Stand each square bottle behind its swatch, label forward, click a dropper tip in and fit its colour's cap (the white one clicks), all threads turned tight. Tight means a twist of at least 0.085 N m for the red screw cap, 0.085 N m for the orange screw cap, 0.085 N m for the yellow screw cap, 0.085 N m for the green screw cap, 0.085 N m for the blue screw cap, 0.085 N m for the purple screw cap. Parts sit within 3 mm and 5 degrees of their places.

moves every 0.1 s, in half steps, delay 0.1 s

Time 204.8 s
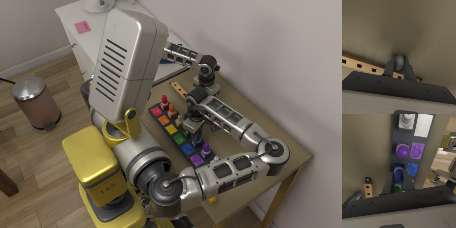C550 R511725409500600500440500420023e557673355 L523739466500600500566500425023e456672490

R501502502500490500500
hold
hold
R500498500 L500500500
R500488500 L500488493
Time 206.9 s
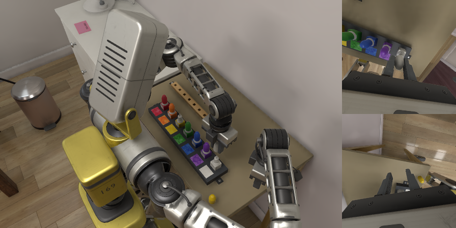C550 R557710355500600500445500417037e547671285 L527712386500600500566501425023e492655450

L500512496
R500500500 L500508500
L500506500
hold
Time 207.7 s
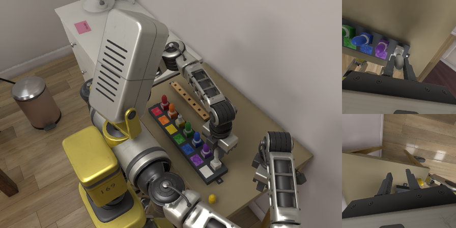C550 R558711354500600500445500417037e546671284 L527715384500600500566500425023e493656448

L499530503
L500532500
L500528500
L500524500
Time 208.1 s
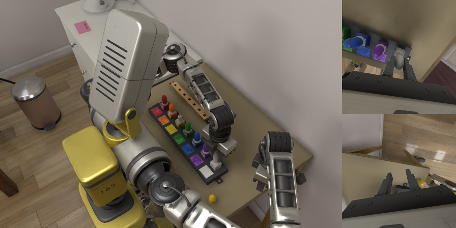C550 R558711354500600500445500417037e546671284 L527721384500600500566500425023e494659448

L500522500
L500522500
L500522500
L500526500
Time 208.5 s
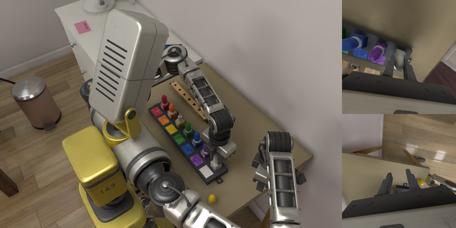C550 R558710354500600500445500417037e546671284 L527725384500600500566500425023e494662448

hold
hold
L500512500e501498497
L498502501500500500514
L498500501
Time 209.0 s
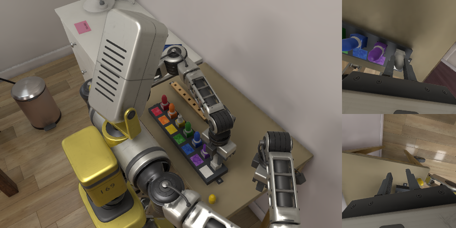C550 R558711354500600500445500417037e546671284 L527725384500600500566500425023e494662448

L500498500
hold
hold
L500492500
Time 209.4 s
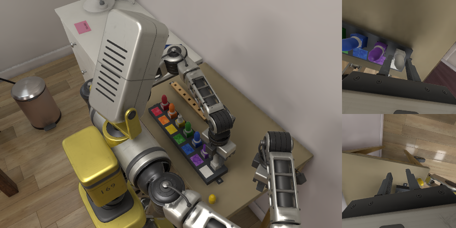C550 R558711354500600500445500417037e546672284 L526725384500600500566500425037e494661448

L500480500500498500500
L499456505500494500500
L496434512500488500500
L486420534500484500500
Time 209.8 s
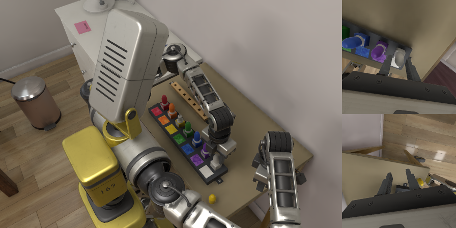C550 R558711354500600500445500417037e546671284 L526720385500600500567500426037e494659449

L474416558500480500500e461454552
L461432587500474500500e443462576
L452456606500468500500e428474590
L448478618499462503500e419490594
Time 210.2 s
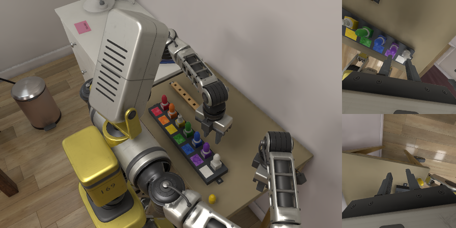C550 R558711354500600500445500417037e546671284 L521703397501600500578499437037e486650460

L447492621499458503500e409502593
L446500624501456502500e400508586
L446502624501454502500e392514577
L446502624501452502500e386518567
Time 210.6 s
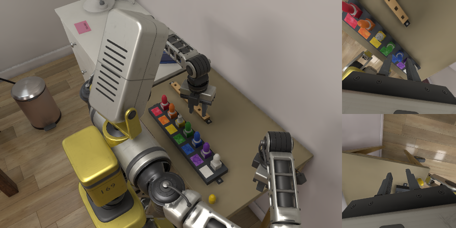C550 R558711354500600500445500417037e546671284 L510700423500600499593499464037e466650480

L446502624501452502500e382516553
L446502624501454502500
L446502624501458502500
L446502624501462502500
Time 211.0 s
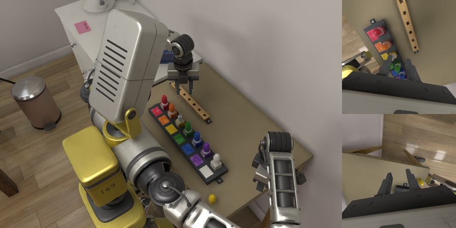C550 R558711354500600500445500417037e546672284 L499700449500600499600500498037e441654492

L446502624500464500500
L448502623500470500500e409522501
L448502618503476501500
L454500602503484501500
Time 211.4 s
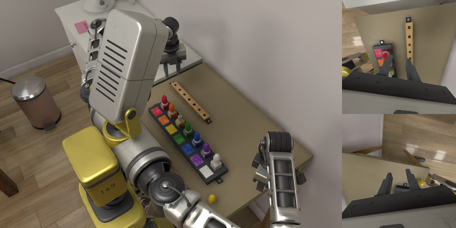C550 R558711354500600500445500417037e546672284 L488701476501600499597500524037e419660495

L464500583501488502500
L478500556501492502500
L490500530
L497500514
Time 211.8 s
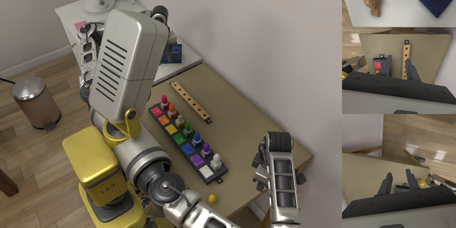C550 R558711354500600500445500417037e546672284 L480701494500600499594500534037e410663494

hold
hold
hold
B496500500
B483500500
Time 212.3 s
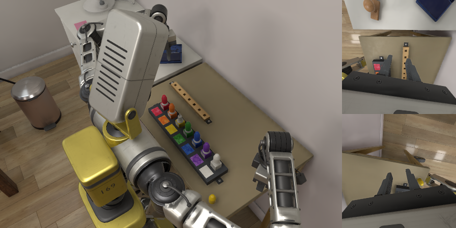C550 R558711354500600500445500417037e546672284 L479701496500600500594500534037e409664494

B468500500
B457500500
B456500500
B464500500
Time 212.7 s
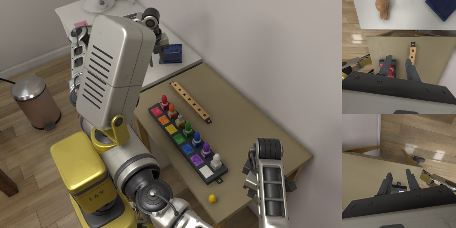C550 R548711347500600500445500417037e537672278 L470701489500600500594500534037e400664488

B480500500
hold
hold
hold
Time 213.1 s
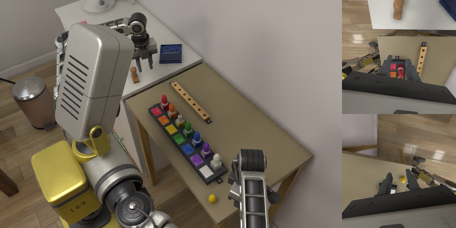C550 R540710341500600500445500417037e528672272 L461701483500600500594500534037e391664482

hold
hold
hold
R497502502500490500500
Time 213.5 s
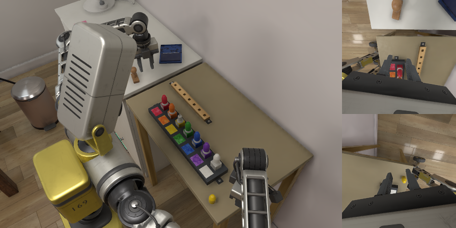C550 R540711342500600500445500417037e529672272 L462701484500600500594500534037e392664482

R493504504500474500500
R486510508500446500500
R478516513500422500500
R465524519500406500500
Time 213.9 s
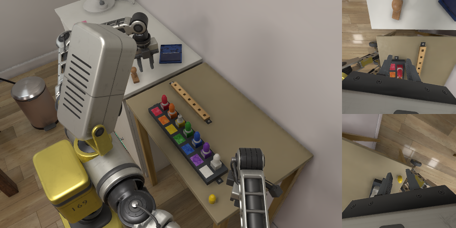C550 R538712343500600500471500404037e529672273 L461701484500600500594500534037e392664482

R454532525500398500500
R449538528500396500500
R448540529501396502500e517510527
R454538525501396502500e515506524
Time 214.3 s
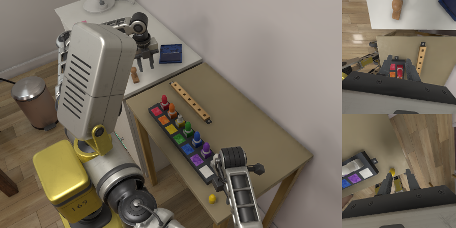C550 R528719349500600500544499410037e532674277 L461701484500600500594500534037e392664482

R464534522500400500500
R474526516500418500500
R483520510500440500500
R490512503500466500500
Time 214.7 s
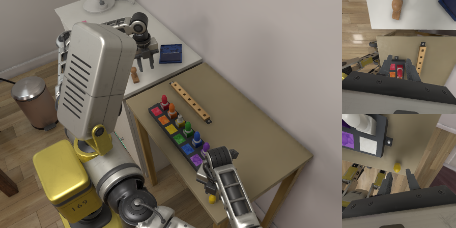C550 R521726353500600500590500457037e535676282 L461701484500600500594500534037e392664482

R496506500501488502500
R500502500501498502500
hold
hold
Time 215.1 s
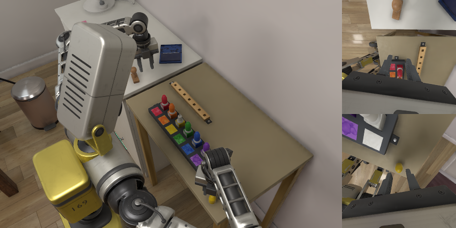C550 R520727353500600500594500467037e535677283 L461701484500600500594500534037e392664482

R500500500
R500502500
R501510502
R501522502
R501544502
R500560500
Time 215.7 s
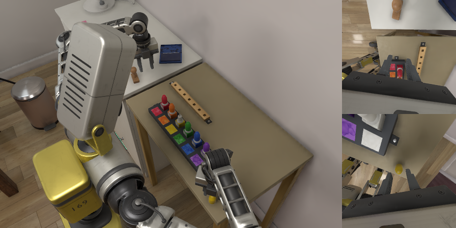C550 R521730353500600500594500467037e535678283 L461701484500600500594500534037e392664482

R500548500
R501524502
R501508502
hold
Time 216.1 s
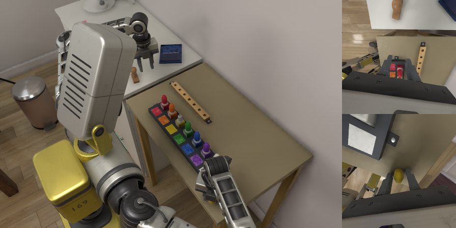C550 R521739353500600500594500467037e535682283 L461701484500600500594500534037e392664482

hold
R500500500502500499463
hold
hold
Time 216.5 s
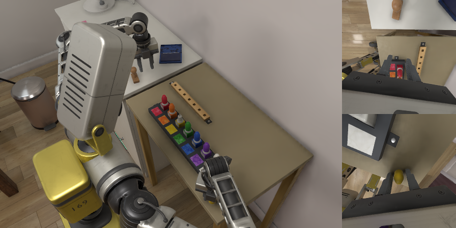C550 R521739354500600500594500467023e535682283 L461701484500600500594500534037e392664482

hold
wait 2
R499492503500490500500
R497480507500476500500
R493458516500450500500
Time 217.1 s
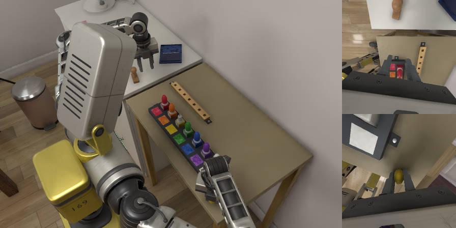C550 R521738354500600501596500472022e535682283 L461701484500600500594500534037e392664482

R491436527497426499500e521476539
R487418541497410499500e528462558
R482410555500402500500e528462574
R477418570501400502500
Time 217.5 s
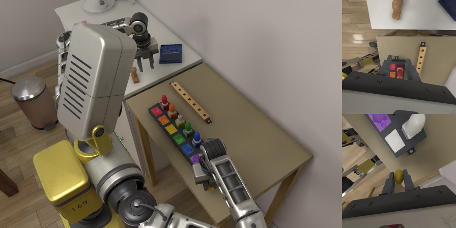C550 R518724361501600500596500528022e539677290 L461701484500600500594500534037e392664482

R472436585500400500500
R467462600500400500500
R463482609500398500500
R459494618500398500500e489480633
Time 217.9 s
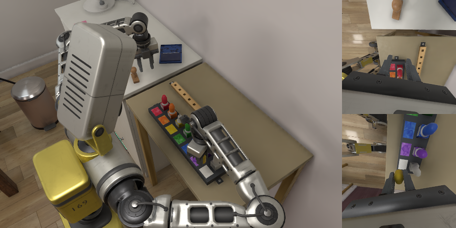C550 R512712380500600500551500586022e544671314 L461701484500600500594500534037e392664482

R458498624502400499500e478470626
R460500623503400501500e466480621
R462502619501400502500e460494608
R466502610501398502500
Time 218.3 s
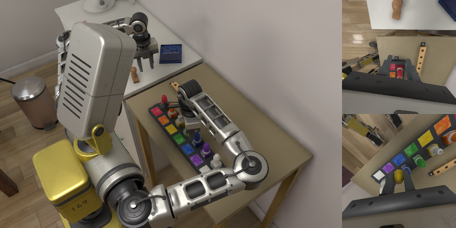C550 R504711406500600499478501598022e540667341 L461701484500600500594500534037e392663482

R468502599502398499500
R474502581502400499500
R479502566503400501500
R485502553503402501500
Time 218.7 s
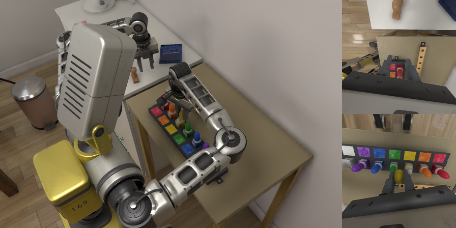C550 R497711426500600499417501556022e529667361 L461701484500600500594500534037e392664482

R489504539502408499500
R494508525502430499500
R497512514500454500500
R499514505500476500500
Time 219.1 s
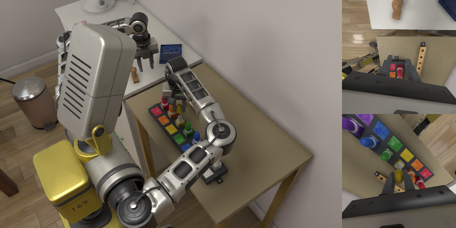C550 R495712434500600500400500501022e524667368 L461701484500600500594500534037e392664482

R499512503
R500508500
R500506500
hold
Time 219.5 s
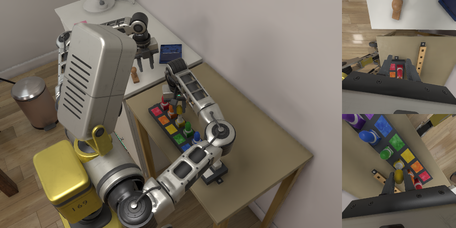C550 R495715434500600500400500494022e523669369 L461701484500600500594500534037e392664482

hold
hold
R501512497
R501524497
R501530497
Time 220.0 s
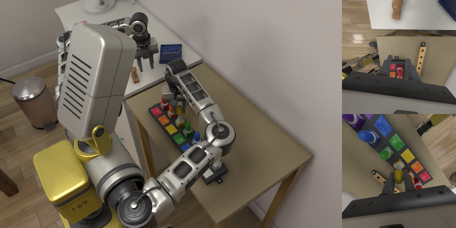C550 R495716434500600500400500494022e524669368 L461701484500600500594500534037e392664482

R500530500
R500526500
R500522500
R500516500
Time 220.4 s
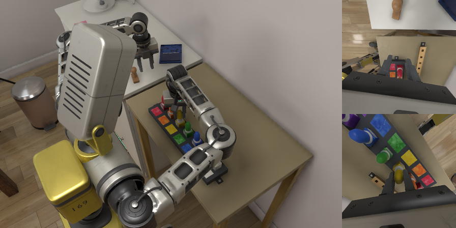C550 R495722434500600500400500494022e524673368 L461701484500600500594500534037e392664482

R500512500500504500500
R500508500500530500500
R500504500500562500500
R500504500500590500500
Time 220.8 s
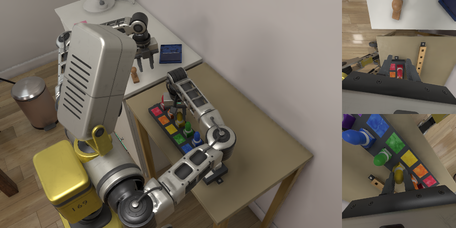C550 R495724434500600500400500503022e524674368 L461701484500600500594500534037e392664482

R500504500500606500500
R500504500500614500500
R500504500500616500500
R500504500500618500500
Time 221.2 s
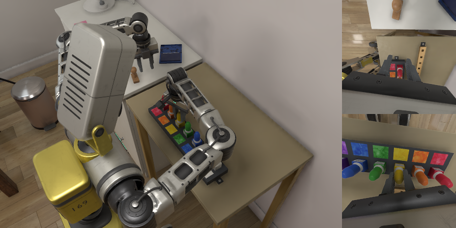C550 R495724434500600500428500569022e524674368 L461701484500600500594500534037e392664482

R500504500500618500500
R501504502500616500500
R501504502500616500500e498512501
R501504502500616500500
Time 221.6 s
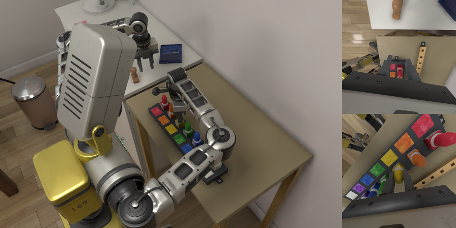C550 R495724434500600500505500600022e524674368 L461701484500600500594500534037e392664482

R500504500500616500500
R500504500500618500500
R500504500500618500500
R500504500500616500500
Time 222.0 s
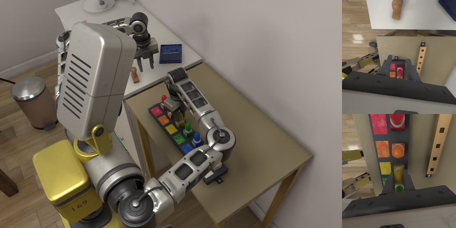C550 R495725434500600500579500561022e524676368 L461701484500600500594500534037e392664482

R502504499500616500500
R502504499500616500500
R502504499500616500500
R500504500498618501500
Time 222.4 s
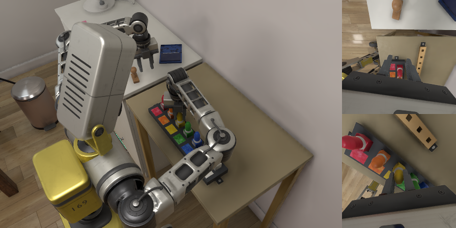C550 R495725434500600501598500481022e524676368 L461701484500600500594500534037e392664482

R502504499498618501500
R502504499500616500500
R502504499500616500500
R500504500500616500500
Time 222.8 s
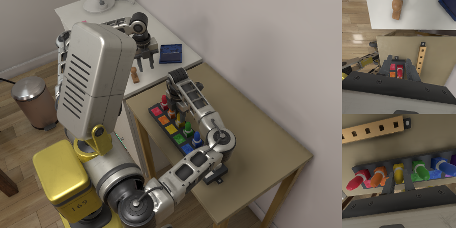C550 R495725434500600501550501413022e524677368 L461701484500600500594500534037e392664482

R500504500498618501500e497516502
R500504500498618501500
R499504498500614500500
R499504498500600500500
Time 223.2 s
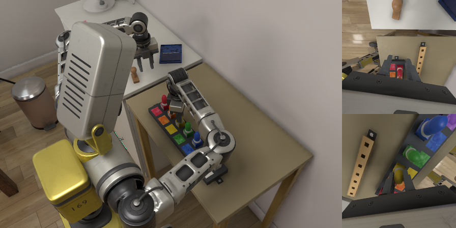C550 R495725434500600500466500406022e524679368 L461701484500600500594500534037e392663482

R500504500500580500500
R500504500498546501500
hold
R500504500500504500500
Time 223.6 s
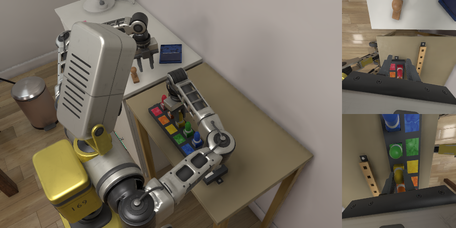C550 R495725434500600500421500439022e524679368 L461701484500600500594500534037e391663482

hold
hold
R500500500
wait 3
R500500500500500500514
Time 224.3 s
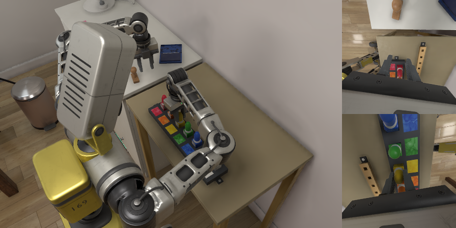C550 R495725434500600500420500440022e524679368 L461701484500600500594500534037e391663482

hold
R500500500500498500500
R500500500500474500500
R501500502500444500500
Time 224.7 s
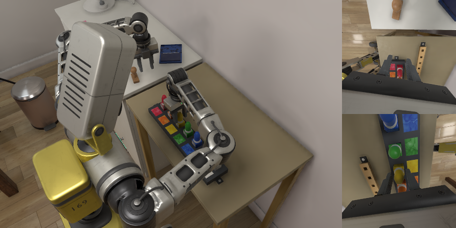C550 R495725434500600500420500440036e524679368 L461701484500600500594500534037e391663482

R501500502500416500500
R500500500500396500500
R500500500500388500500
R500500500500386500500
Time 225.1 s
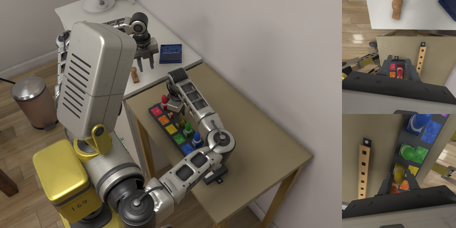C550 R495725434500600500466500406036e524678368 L461701484500600500594500534037e391663482

R500500500500384500500
R500500500500384500500
R500500500500384500500
R500500500500384500500
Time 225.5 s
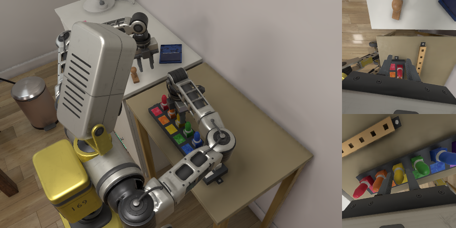C550 R495725434500600500549500413036e524677368 L461701484500600500594500534037e391663482

R500500500500384500500
R500500500500384500500
R500500500500384500500
R500500500500386500500
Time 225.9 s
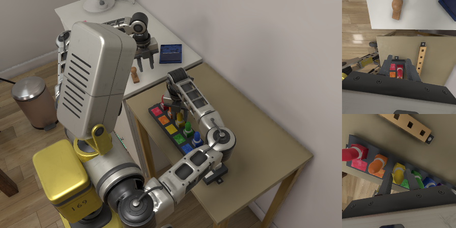C550 R495725434500600500598500480036e524676368 L461701484500600500594500534037e391663482

R500500500500386500500
R500500500500386500500
R500500500500398500500
R500500500500416500464
